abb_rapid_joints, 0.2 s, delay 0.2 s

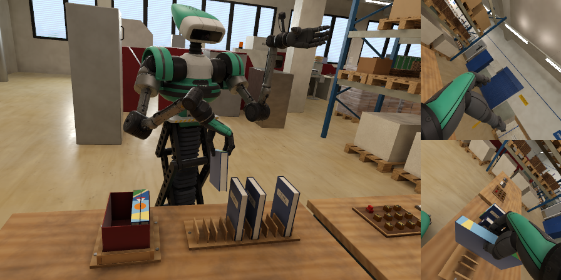R joints 33 27 -14 99 65 -96 -43, 481 -158 302, 4 2 -100, 30 95 3, 20, tips 15 29 124, 21 64 126, 3 63 125, -12 61 122, -27 60 109. L joints 50 1 1 128 6 -80 90, 505 179 747, 74 -66 12, -66 -75 -8, 96, tips 15 12 123, 21 -106 124, 4 -106 125, -13 -107 122, -28 -104 102. Torso joints 432. Base. Camera 1193 -705 662, -77 55 -33, 55 83 9
T_ROB_R: MoveAbsJ [33.5,26.5,-13.7,98.9,65.3,-95.9,-42.9], vmax, fine, tool0;
T_ROB_R: g_MoveTo 19.8;
T_ROB_R: Set_thumb [15.0,28.6,124.2];
T_ROB_R: Set_index [20.8,64.0,126.1];
T_ROB_R: Set_middle [3.5,62.9,124.9];
T_ROB_R: Set_ring [-12.4,60.9,121.7];
T_ROB_R: Set_little [-27.0,59.6,109.1];
T_ROB_L: MoveAbsJ [50.4,0.7,1.2,128.0,6.1,-80.0,89.8], vmax, fine, tool0;
T_ROB_L: g_MoveTo 96.0;
T_ROB_L: Set_thumb [15.1,12.0,123.1];
T_ROB_L: Set_index [21.1,-105.6,124.2];
T_ROB_L: Set_middle [4.0,-106.2,125.3];
T_ROB_L: Set_ring [-12.6,-106.9,121.5];
T_ROB_L: Set_little [-28.1,-104.4,102.2];
Set_torso [432.1];
Set_base [0.0,0.0,0.0];

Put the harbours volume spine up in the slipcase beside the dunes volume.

T_ROB_R: MoveAbsJ [21.5,29.8,0.4,115.8,56.0,-87.2,-25.6], vmax, fine, tool0;
T_ROB_R: g_MoveTo 4.8;
T_ROB_R: Set_thumb [16.8,67.2,106.2];
T_ROB_R: Set_index [20.0,41.3,117.2];
T_ROB_R: Set_middle [4.4,54.7,121.7];
T_ROB_R: Set_ring [-12.0,55.6,119.8];
T_ROB_R: Set_little [-26.7,58.4,109.0];
T_ROB_L: MoveAbsJ [50.2,0.7,1.3,128.2,6.2,-79.9,89.8], vmax, fine, tool0;
Set_base [0.1,-0.1,0.0];
